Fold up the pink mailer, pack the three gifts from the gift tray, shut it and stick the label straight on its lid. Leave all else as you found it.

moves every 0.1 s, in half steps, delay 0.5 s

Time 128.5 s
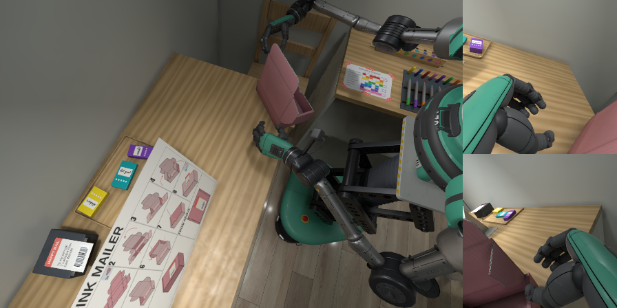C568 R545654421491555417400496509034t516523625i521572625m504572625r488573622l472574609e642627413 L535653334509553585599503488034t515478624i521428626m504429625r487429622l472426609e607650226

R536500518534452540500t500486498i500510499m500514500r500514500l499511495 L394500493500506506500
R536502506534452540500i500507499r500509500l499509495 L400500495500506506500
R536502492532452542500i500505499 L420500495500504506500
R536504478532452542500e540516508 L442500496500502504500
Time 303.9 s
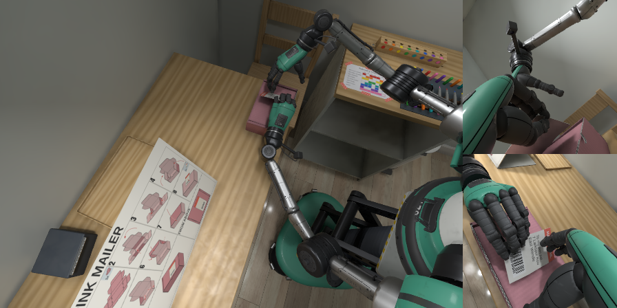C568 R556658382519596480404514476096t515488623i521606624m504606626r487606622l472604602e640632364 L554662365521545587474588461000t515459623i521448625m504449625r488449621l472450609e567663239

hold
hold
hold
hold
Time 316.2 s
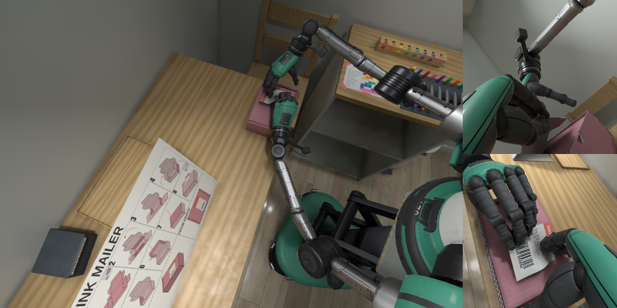C568 R555669386522596483409514461096t515488623i521606624m504606626r487606622l472604602e633631361 L554664369507545589480588457000t515459624i521448625m504449625r488450620l472450609e568665237

hold
hold
hold
Rm500500501
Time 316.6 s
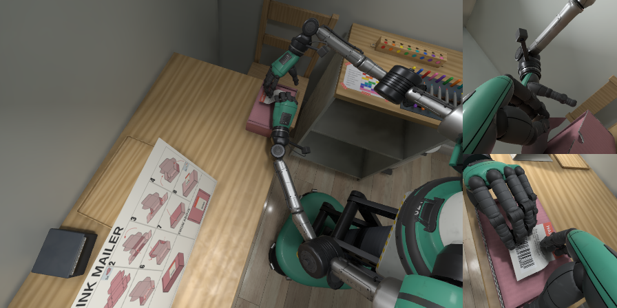C568 R555669386522596483409514461096t515488623i521606624m504606626r487606622l472604602e633631362 L554664369507545589480588457000t515459624i521448625m504449625r488450620l472450609e568665237

hold
hold
hold
hold
hold
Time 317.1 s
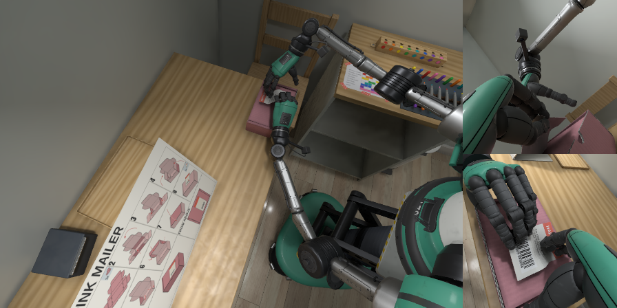C568 R555669386522596483409514461096t515488623i521606624m504606625r487606622l472604602e633631362 L554664369507545589480588457000t515459624i521448625m504449625r488450620l472450609e568665237

hold
hold
Rm500500499
hold
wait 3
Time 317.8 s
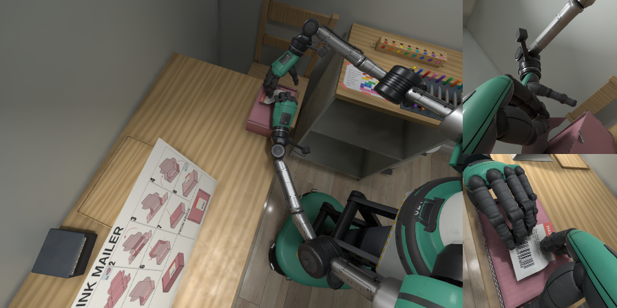C568 R555669386522596483409514461096t515488623i521606624m504606626r487606622l472604602e633631362 L554664369507545589480588457000t515459624i521448625m504449625r488450620l472450609e568665237

Rm500500501
hold
hold
hold
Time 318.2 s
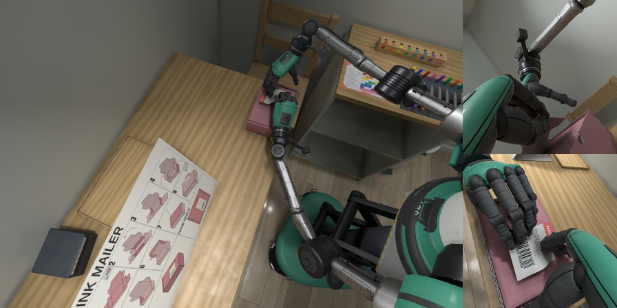C568 R555669386522596483409514461096t515488623i521606624m504606625r487606622l472604602e633631362 L554664369507545589480588457000t515459624i521448625m504449625r488450620l472450609e568665237

hold
hold
hold
hold
hold
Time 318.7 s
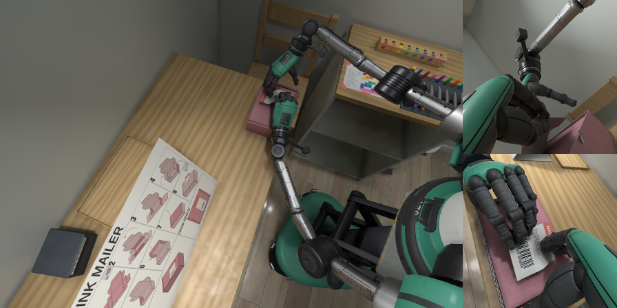C568 R555669386522596483409514461096t515488623i521606624m504606626r487606622l472604602e633631362 L554664369507545589480588457000t515459624i521448625m504449625r488450620l472450609e568665237

R500506500m499501499
R500514500
R500518500 Lt501491497m501504498r500499501
Rr500501500
R502516499500500496500r499501500
Rm499500501
hold
